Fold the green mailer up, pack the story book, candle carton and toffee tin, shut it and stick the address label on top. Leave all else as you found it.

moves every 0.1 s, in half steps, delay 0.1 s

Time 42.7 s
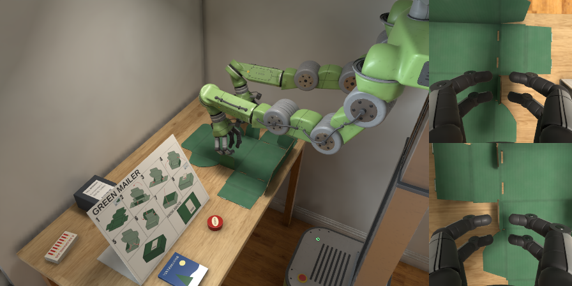C539 R538738582529594482447500415024t519480630i518520631m482520631r482480631e590670562 L513733523535591479448500415024t518520630i518480631m482480631r482520631e552668489

R512524493
R519548489
R520560487
R520556487t500504500i500497500m500497500r500503500
R513534492t500506500i500495500m500495500r500505500
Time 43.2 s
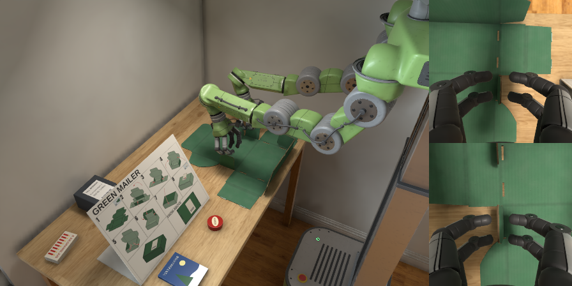C539 R541747580529594482447500415024t519480630i518520631m482520631r482480631e593676561 L513733523535591479448500415024t518520630i518480631m482480631r482520631e552668489

Ri500495500m500495500r500505500
Rt500503500i500495500m500495500r500505500
Rt500502500i500495500m500495500r500505500
Rt500502500i500495500m500495500r500505500
Rt500503500i500495500m500495500r500505500
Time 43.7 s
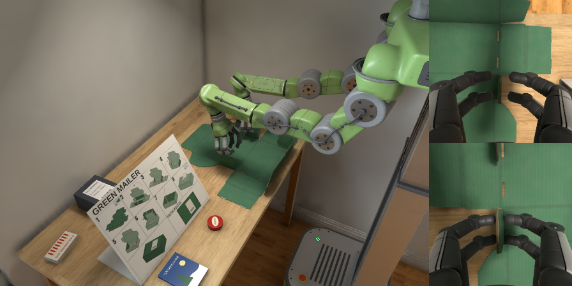C539 R542751579529594482447500415010t519487631i518513631m482512631r482487631e594679560 L513733523535591479448500415024t518520630i518480631m482480631r482520631e552668489

Rt500504500i500495500m500495500r500505500
Rt500504500i500495500m500495500r500505500
Rt500504500i500495500m500498500r500505500
Rt500502498i500496497m500495497r500504497
Rt500507495i500488492m500487491r500513491
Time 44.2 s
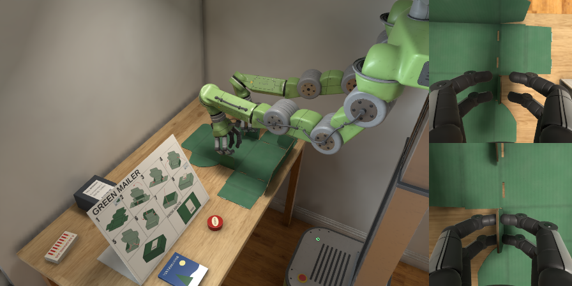C539 R542750579529594482447500415000t519491631i518507631m482508631r482492632e594679560 L513733523535591479448500415024t518520630i518480631m482480631r482520631e552668489

Rt500512490i500481484m500479484r500520484
Rt500513491i500480484m500478484r500521484
R504498498502500501500t500511492m500479484
R505496496505500508500
R509494494509500515500i500479484r500522484
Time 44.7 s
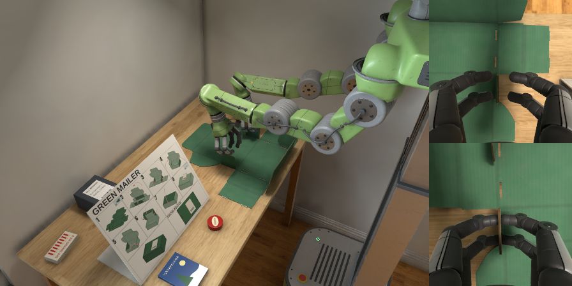C539 R542751579529594482447500415000t519493629i518507630m482507630r482493630e594679560 L513733523535591479448500415024t518520630i518480631m482480631r482520631e552668489

R513490492514500523500
R518488488519500529500
R519490486521500533500
R520492487523500534500
R520494487522500536500
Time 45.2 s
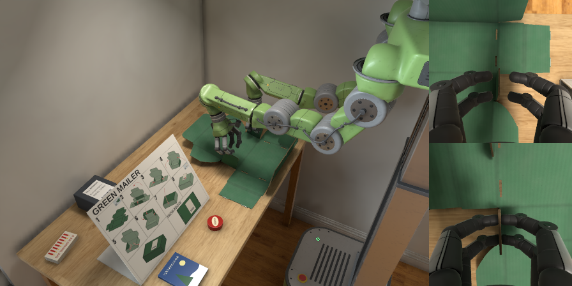C539 R545748577506600496447500415000t519493629i518507630m482507631r482493631e611690552 L513733523535591479448500415024t518520630i518480631m482480631r482520631e552668489

R520496487522500536500
R520498487524500537500
R520500487524500537500t500511493i500480485m500479482r500522482
R520502487522500536500
R519502489520500535500 L504502498
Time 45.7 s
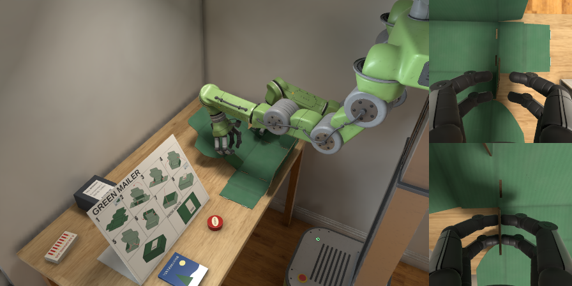C539 R549747575476596515447500415000t519492629i518507630m482506631r482492631e633702542 L513733523535591479448500415024t518520630i518480631m482480631r482520631e552668489

R517504489519500529500 L509518494
R513504492515500524500 L514536490
R506504494509500515500 L518546488
Rt500510494 L519548489
L518546488
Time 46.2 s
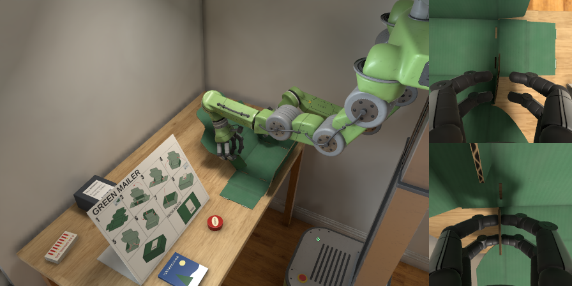C539 R551748573458587526447500415000t519492629i518507630m482506631r482492631e650707536 L516741522535591479448500415024t518520630i518480631m482480631r482520631e554673488

L515540491t500496500i500503500m500503500r500497500
L512524493t500494500i500505500m500505500r500495500
Li500505500m500505500r500495500
Lt500497500i500505500m500505500r500495500
Rt500510495i500480486r500523481 Lt500498500i500505500m500505500r500495500
